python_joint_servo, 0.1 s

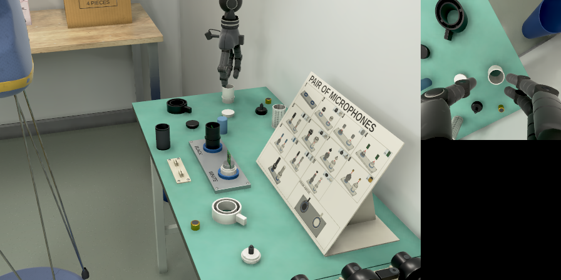R joints 92 3 -112 74 -69 8 114, 820 134 902, -2 0 -100, 66 75 -1, 59, tips 0 -42 176, 15 40 178, -15 40 178. Torso joints 798. Base. Camera 138 -1417 1576, 32 82 -48, 93 -37 0
arm.servo_j([1.605, 0.044, -1.957, 1.295, -1.208, 0.146, 1.985])
arm.gripper.move(0.059)
arm.move_thumb(0.000, -0.042, 0.176)
arm.move_index(0.015, 0.040, 0.178)
arm.move_middle(-0.015, 0.040, 0.178)
torso.move(0.798)
base.move(0.000, 0.000, 0.000)

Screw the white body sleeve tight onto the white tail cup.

arm.servo_j([1.594, 0.019, -1.971, 1.256, -1.195, 0.146, 1.932])
arm.gripper.move(0.060)
